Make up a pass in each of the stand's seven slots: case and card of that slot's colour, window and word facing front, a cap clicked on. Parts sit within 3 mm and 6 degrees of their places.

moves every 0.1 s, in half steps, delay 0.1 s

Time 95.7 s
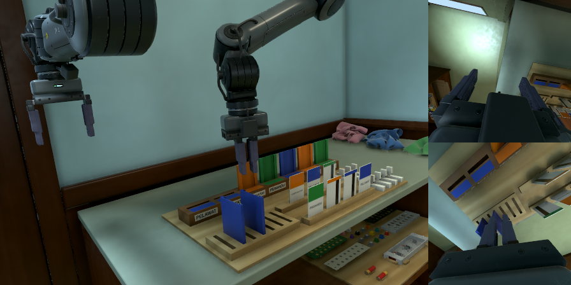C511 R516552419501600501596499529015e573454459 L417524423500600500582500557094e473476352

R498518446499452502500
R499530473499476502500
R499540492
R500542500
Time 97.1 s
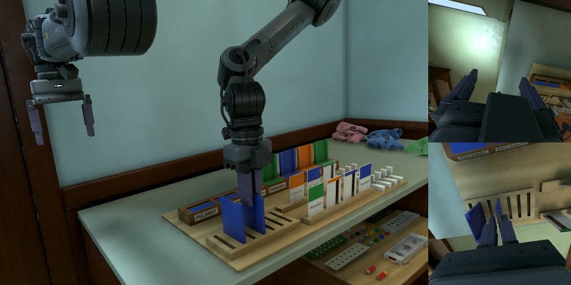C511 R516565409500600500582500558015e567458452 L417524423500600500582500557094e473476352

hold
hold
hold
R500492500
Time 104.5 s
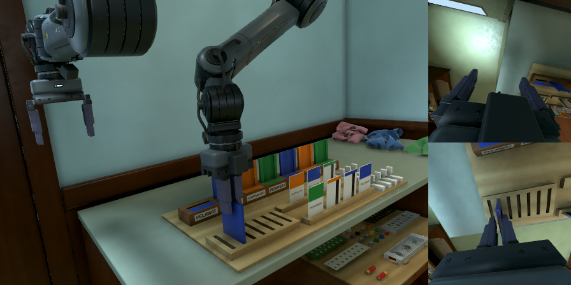C511 R505565402500600500582500557015e556459444 L417524423500600500582500557094e473477352

hold
hold
hold
hold
R500492500
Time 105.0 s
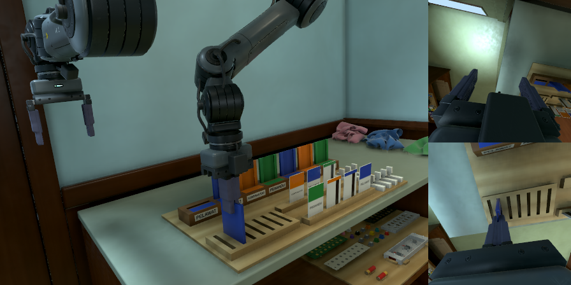C511 R505565402500600500582500557002e556459444 L417524423500600500582500557094e473477352

R500478500
R499466502
R497458503
R494460510500512500500
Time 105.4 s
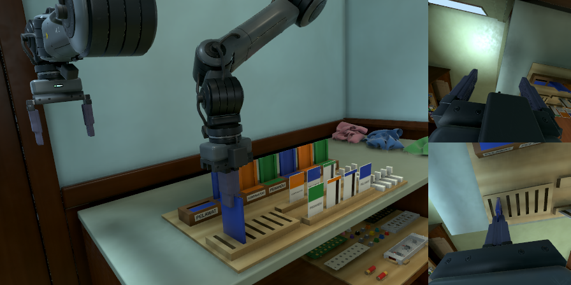C511 R505561401500600500582500557002e556458445 L417524423500600500582500557094e473477352

R486470522500528500500
R474480540500552500500
R458488559500576500500e499498502
R454492573500590500500
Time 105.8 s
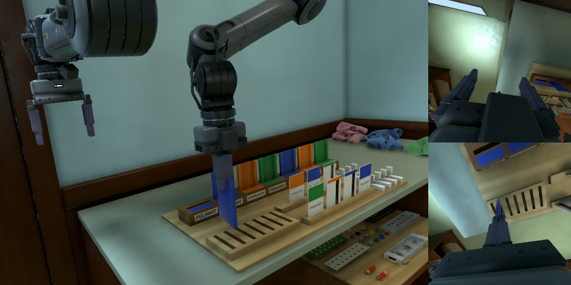C511 R501553407499600500593501537002e557456448 L417524423500600500582500557094e473477352

R453490581500596500500
R459492583500598500500
R460492584500598500500
R464496580500590500500
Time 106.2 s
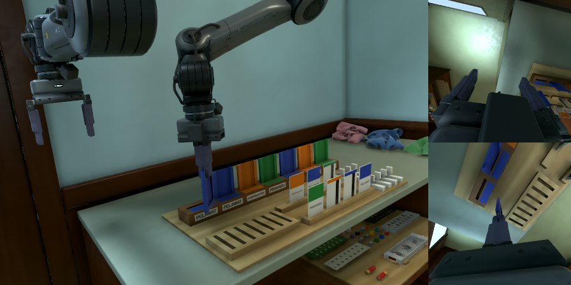C511 R491551424500600500594500466002e557457447 L417524423500600500582500557094e473477352

R471500568500576500500
R481508547500552500500
R491516526502526501500
R495518509502508501500
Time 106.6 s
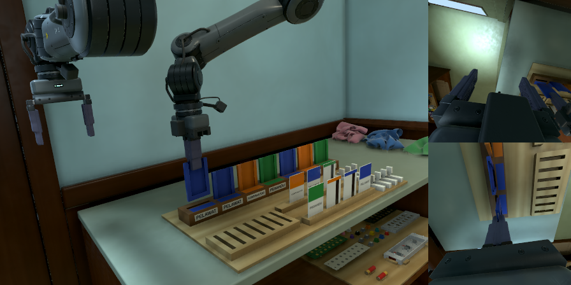C511 R485552439500600499561499420002e554456446 L417524423500600500582500557094e473477352

R499516502
R500512500500500500500
R500508500
R500504500
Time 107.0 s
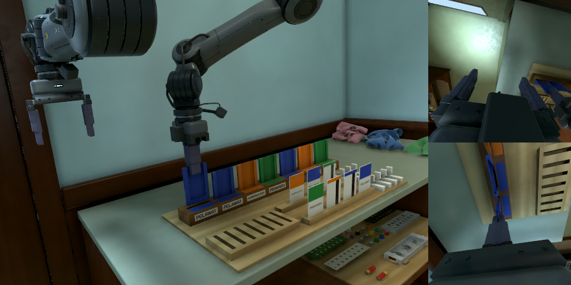C511 R484555440500600500557500418002e553456444 L417524423500600500582500557094e473477352

hold
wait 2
R500502500
R500504500
R500510500
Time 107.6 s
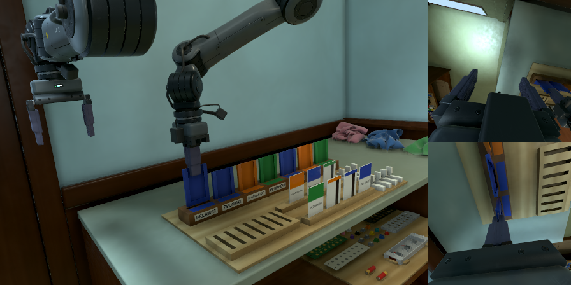C511 R484556440500600500557500418002e553457444 L417524423500600500582500557094e473477352

R500516500
R500522500
R500522500
R500520503
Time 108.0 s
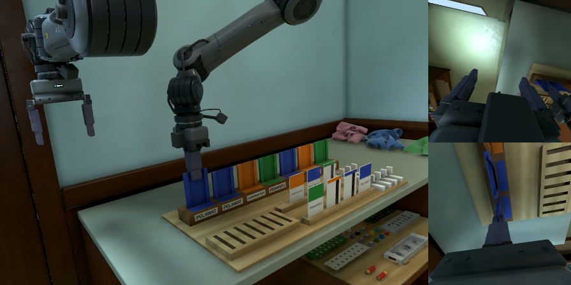C511 R484559440500600500557500418002e552457443 L417524423500600500582500557094e473477352

R500514503
R500508500
hold
hold
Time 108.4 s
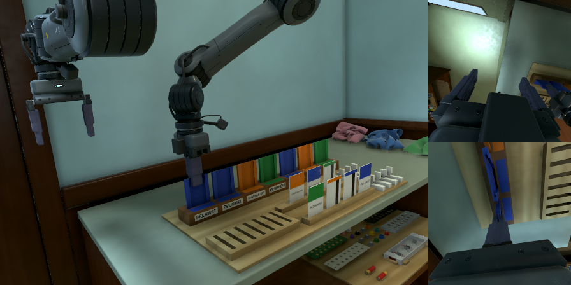C511 R484563440500600500557500418002e551457441 L417524423500600500582500557094e473477352

hold
R500500500500500500515
R500500500500500500507
hold
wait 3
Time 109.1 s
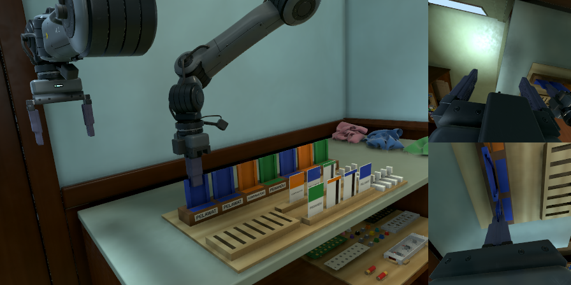C511 R484563440500600500557500418009e551457441 L417524423500600500582500557094e473477352

hold
hold
hold
hold
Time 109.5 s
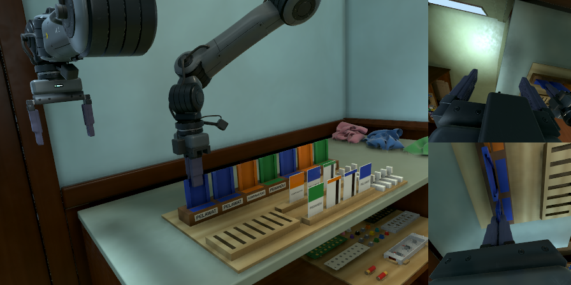C511 R484563440500600500557500418007e551457441 L417524423500600500582500557094e473477352

hold
R500482500
R500462500500500500515
R507446501500494500500
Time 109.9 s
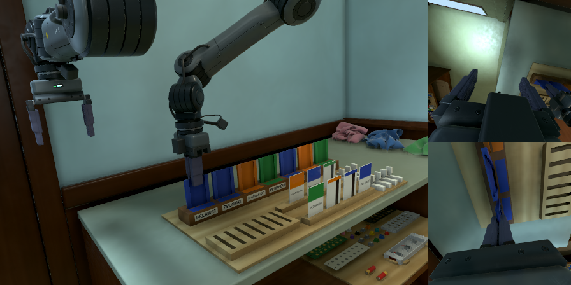C511 R484561440500600500557500418007e551457442 L417524423500600500582500557094e473477352

R520438498500484500500
R548448496500450500500
R579468494501416498500
R600484490500398497500e574480558
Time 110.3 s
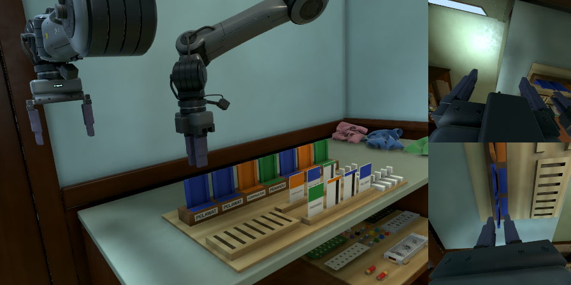C511 R489549440499600500572501430022e560456450 L417524423500600500582500557094e473477352

R604494489498392499500e576476556
R603498490498392499500
R603502487498394499500
R603502487500394500500
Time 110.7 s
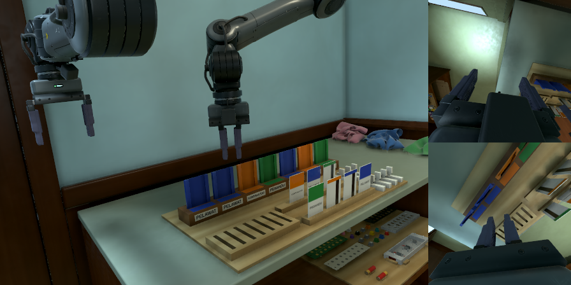C511 R511547438500600500600500503022e576451462 L417524423500600500582500557094e473477352

R600502490500394500500
R600502490498392499500
R600500490498392499500
R603502490500394500500
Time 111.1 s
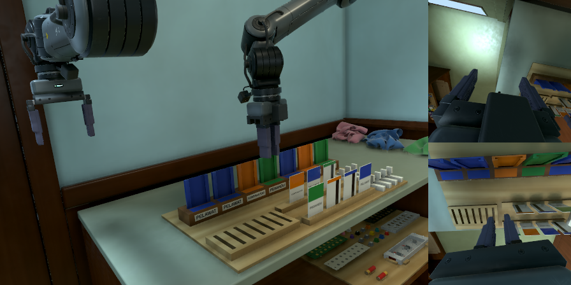C511 R534547435500600500565500576022e592444469 L417524423500600500582500557094e473477352

R601508489500394500500e561460518
R598518489500392500500e552464513
R592528491500396500500
R572550493500414500500e538500493
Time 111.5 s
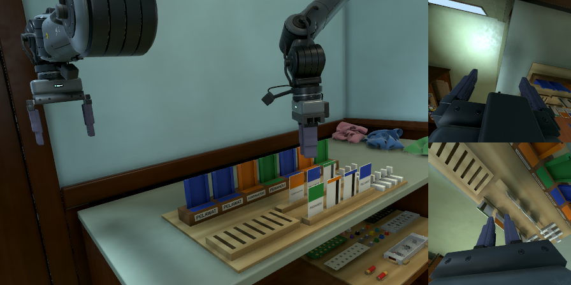C511 R556549433500600500489500599022e606436473 L417524423500600500582500557094e473477352

R546566495500436500500e520524483
R521562497500464500500e503528484
R506546500
R499528502
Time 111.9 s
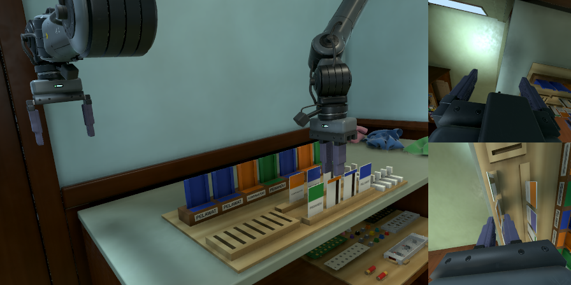C511 R568561432500600500443500582022e610439471 L417524423500600500582500557094e473477352

R500516500
hold
hold
hold
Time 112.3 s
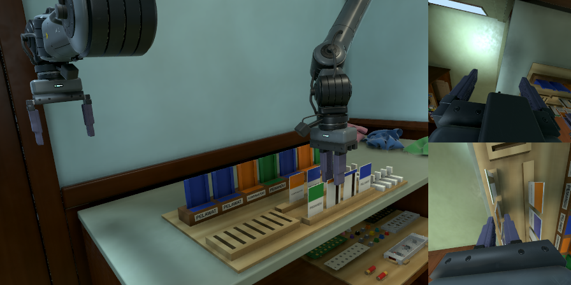C511 R568566432500600500443500582022e609442469 L417524423500600500582500557094e473477352

R500500500500500500478
hold
hold
hold
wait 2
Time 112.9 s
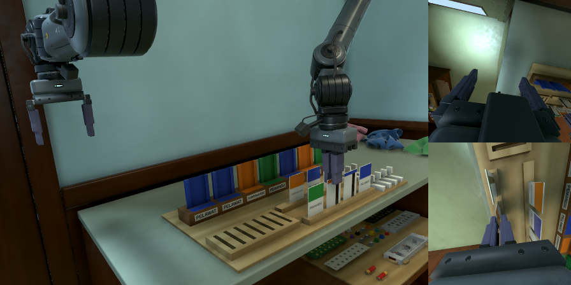C511 R568566432500600500443500582003e609442469 L417524423500600500582500557094e473477352

R500496500
R500482500
R499464502
R499432502500504500500
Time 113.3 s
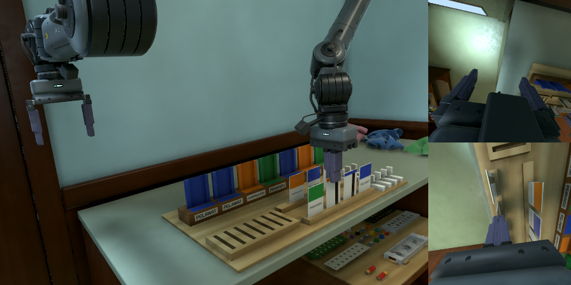C511 R568564432500600500443500582001e610441470 L417524423500600500582500557094e473477352

R500406503500514500500
R501404514498548499500
R502412525498582499500
R501424543500598500500
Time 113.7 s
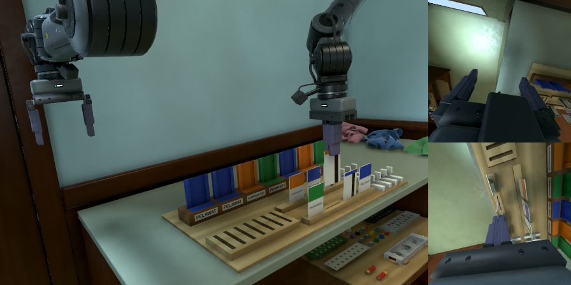C511 R568546433500600500458500591001e617432472 L417524423500600500582500557094e473477352

R502438559500602500500e537458500
R503452574498604499500
R501464585498604499500
R503476589501604498500
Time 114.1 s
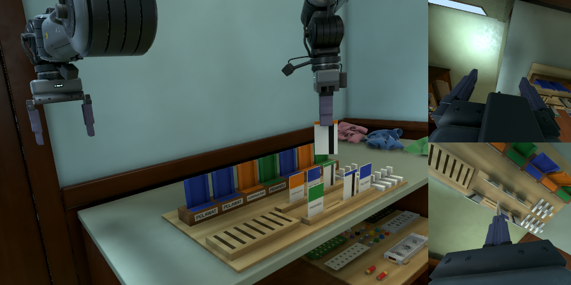C511 R568531445499600500533500595001e627423472 L417524423500600500582500557094e473476352

R503486592501606498500
R503490592500606500500
R502490593500604500500e503486503
R502492593500604500500e498486506
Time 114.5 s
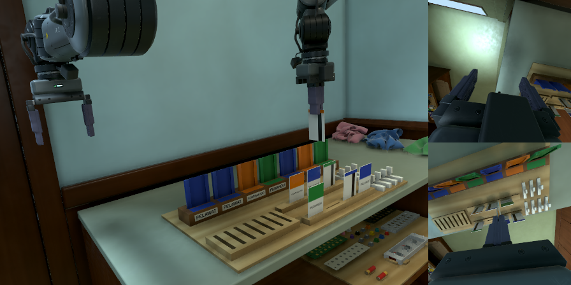C511 R569527465500600500591500541001e632419471 L417524423500600500582500557094e473477352

R500494592500604500500
R502500591501604498500
R503510586501600498500
R503522571500588500500
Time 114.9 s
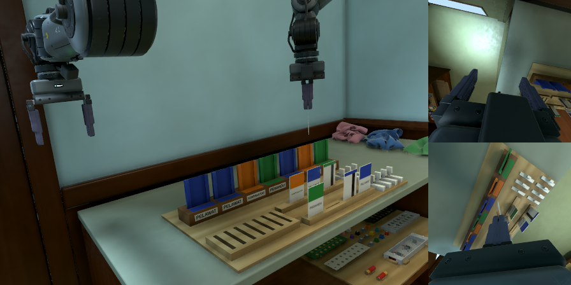C511 R569526486500600500593500463001e630418472 L417524423500600500582500557094e473477352

R503530552502570501500
R501536530503544500500
R498538514501524498500
R500530506500510500500
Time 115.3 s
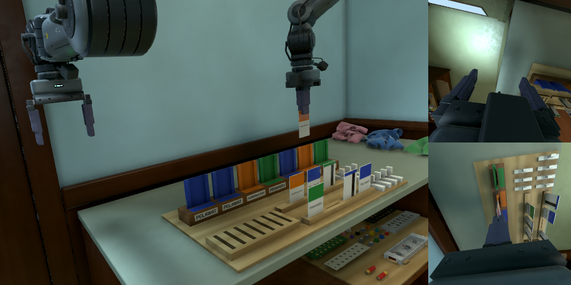C511 R570533498500600500561500421001e626422473 L417524423500600500582500557094e473477352

R500518503
R503512500
R498508499
hold
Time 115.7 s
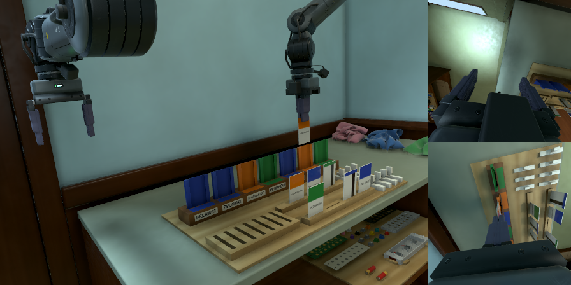C511 R570538499500600500557500418001e624425473 L417524423500600500582500557094e473477352

hold
hold
R500502500
R500504500
R500506500
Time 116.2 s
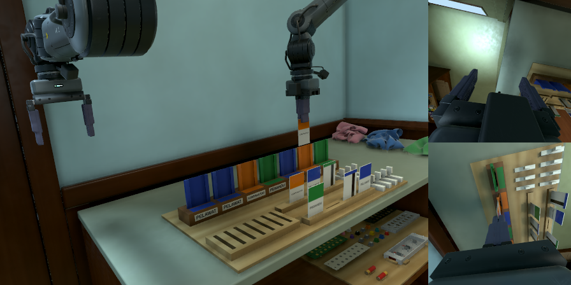C511 R569538499500600500558500418001e623425473 L417524423500600500582500557094e473477352

R500508500
R500510500
R500510500
hold
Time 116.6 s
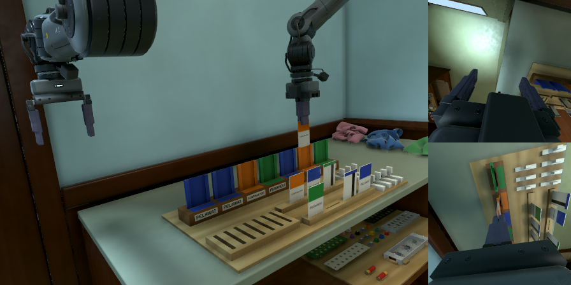C511 R569540499500600500558500418001e623426473 L417524423500600500582500557094e473477352

hold
hold
R500510500
R500524500
R500540500
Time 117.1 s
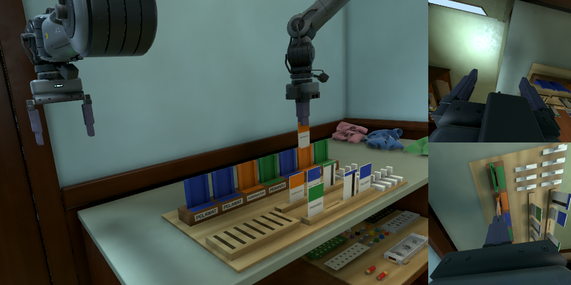C511 R569541499500600500558500418001e622427473 L417524423500600500582500557094e473477352

R500550500e474522499
R500552500e474522499
R500548500
R501536498
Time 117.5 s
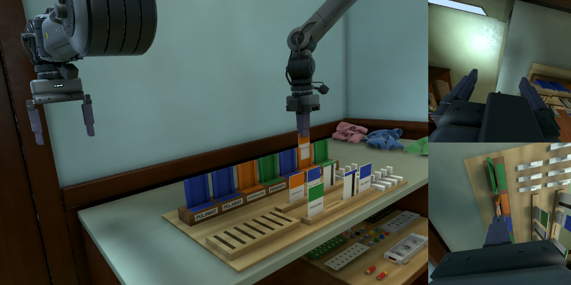C511 R569552499500600500558500418001e617432473 L417524423500600500582500557094e473477352

R500522500
hold
R500502500
hold
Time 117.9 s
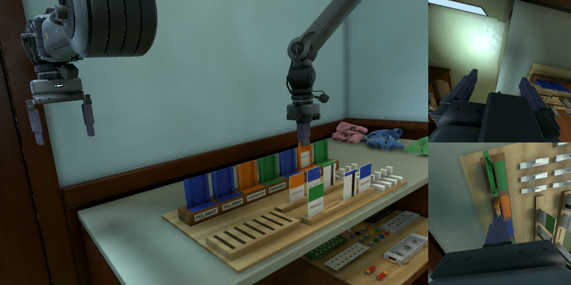C511 R569557499500600500558500418001e614435472 L417524423500600500582500557094e473477352

hold
R500500500500502500514
R500500500500502500508
R500500500500500500500
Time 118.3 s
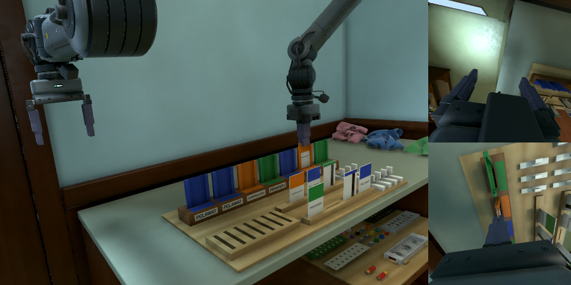C511 R569557499500600500557500418001e615435472 L417524423500600500582500557094e473477352

hold
hold
hold
hold
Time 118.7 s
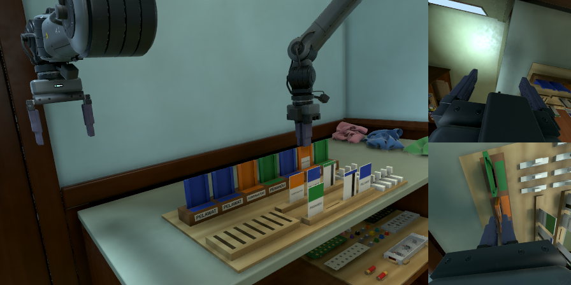C511 R569557499500600500557500418008e615435472 L417524423500600500582500557094e473477352

hold
R502490494500500500514
R509480484
R526482457
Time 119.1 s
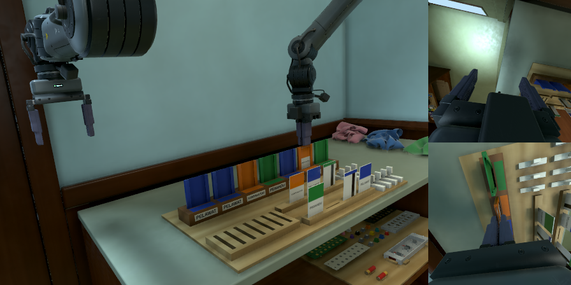C511 R570556498500600500557500418008e615434472 L417524423500600500582500557094e473477352

R542490426
R553498403
R557502396
R558504394e558482475
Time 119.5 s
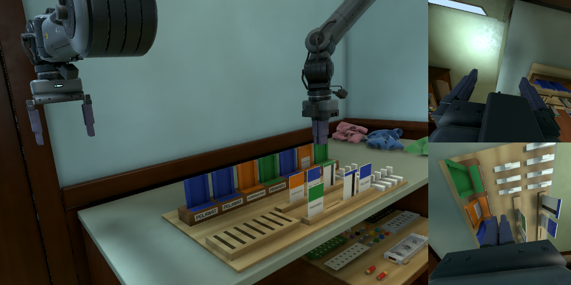C511 R579554481500600500557500418009e628431469 L417524423500600500582500557094e473477352

R558508394
R554512399
R549516408
R533522439
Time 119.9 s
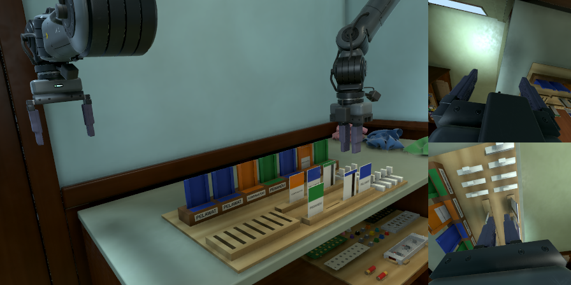C511 R592556458500600500557500418022e640428463 L417524423500600500582500557094e473477352

R519530469
R506534487
R501534496
R500526500
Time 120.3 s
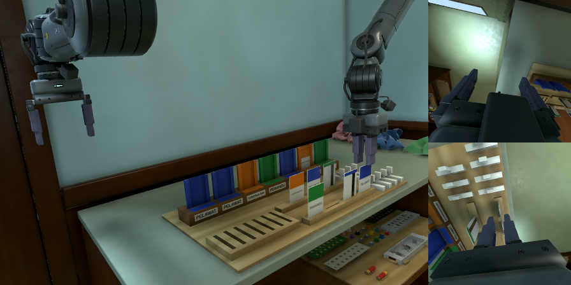C511 R596563451500600500557500418022e641431460 L417524423500600500582500557094e473477352

R499514502
R500506500
hold
hold
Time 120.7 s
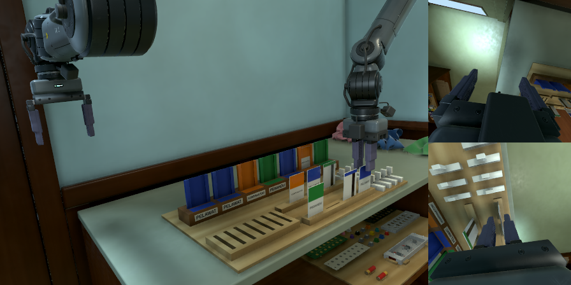C511 R595566451500600500557500418022e640434460 L417524423500600500582500557094e473477352

hold
R500500500500500500478
hold
hold
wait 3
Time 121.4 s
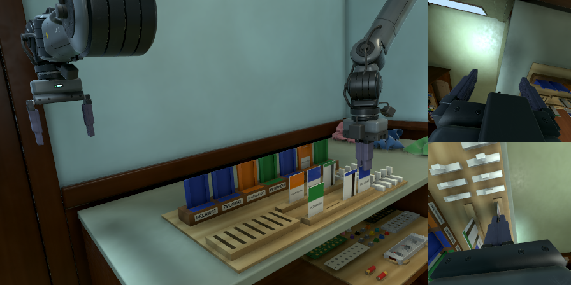C511 R595566451500600500557500418001e640434460 L417524423500600500582500557094e473477352

R500490500
R500476500
R502454501
R500430503
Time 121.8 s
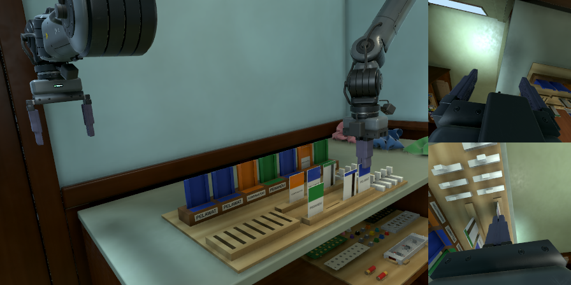C511 R595563451500600500557500418001e641432460 L417524423500600500582500557094e473477352

R487418512
R464422530
R441434547e483480523
R425442560e462492533
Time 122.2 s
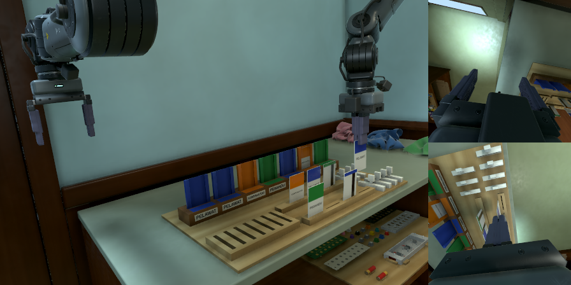C511 R592547454500600500557500418001e646423460 L417524423500600500582500557094e473477352

R416448571
R414454574
R414458574
R411462574
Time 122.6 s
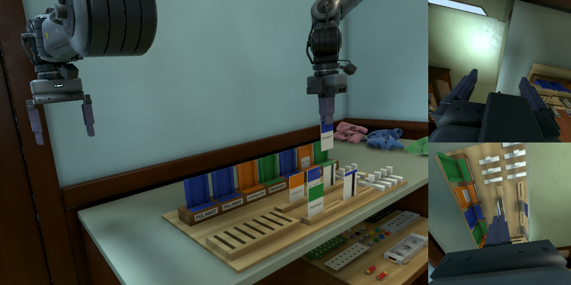C511 R575535469500600500557500418001e636422468 L417524423500600500582500557094e473477352

R416478571
R427502561
R448522543e439514516
R475532521
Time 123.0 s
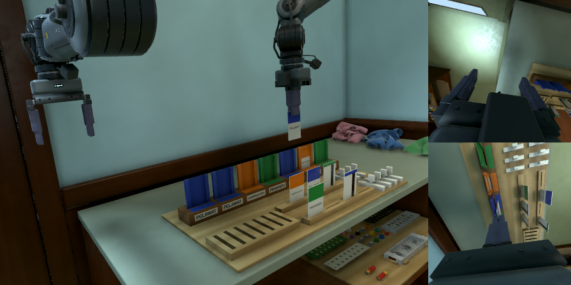C511 R556530484500600500557500418001e620425474 L417524423500600500582500557094e473477352

R494532508
R499524502
R500516500
R500510500
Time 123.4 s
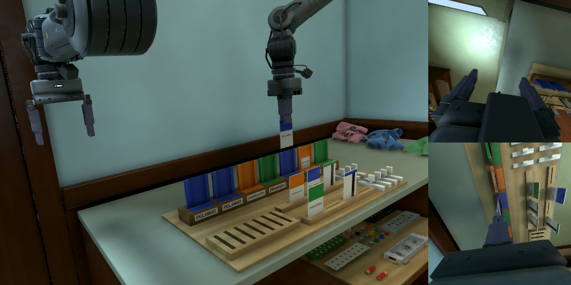C511 R553537487500600500557500418001e614428475 L417524423500600500582500557094e473476352

hold
hold
R500500500
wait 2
R500502500
R500504500
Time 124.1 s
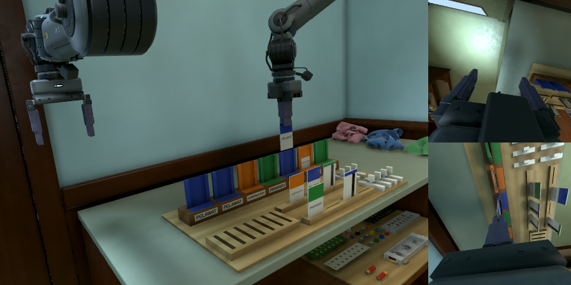C511 R553538487500600500557500418001e614429474 L417524423500600500582500557094e473476352

R501508498
R501510498
R500510500
R499508502
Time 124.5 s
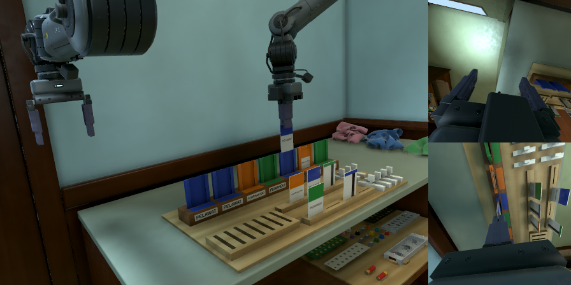C511 R553540487500600500557500418001e614430474 L417524423500600500582500557094e473476352

R500504500
hold
hold
hold
R500512500
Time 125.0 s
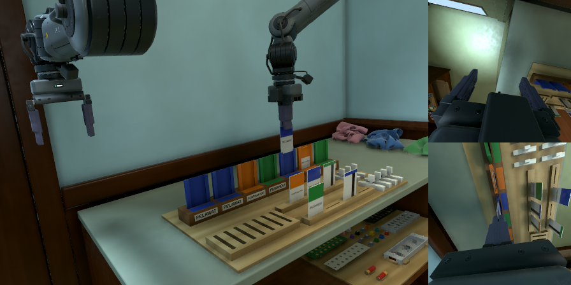C511 R553541487500600500557500418001e613430474 L417524423500600500582500557094e473476352

R500524500
R500538500
R499550502
R498554499
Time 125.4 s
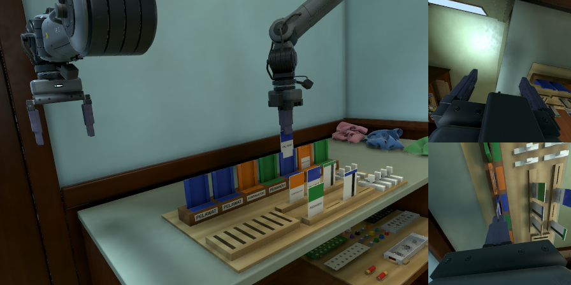C511 R553546487500600500557500418001e612433473 L417524423500600500582500557094e473476352

R500548500
R500534500
R500522500
hold
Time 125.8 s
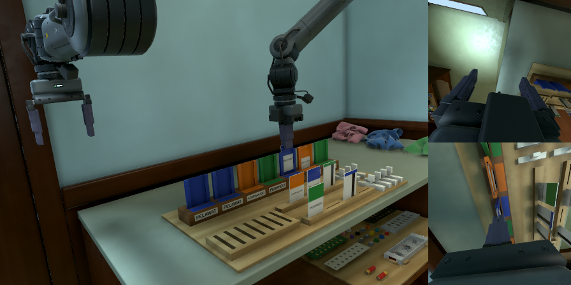C511 R553556487500600500557500418001e607438472 L417524423500600500582500557094e473476352

hold
hold
hold
R500500500500500500514
R500500500500500500508
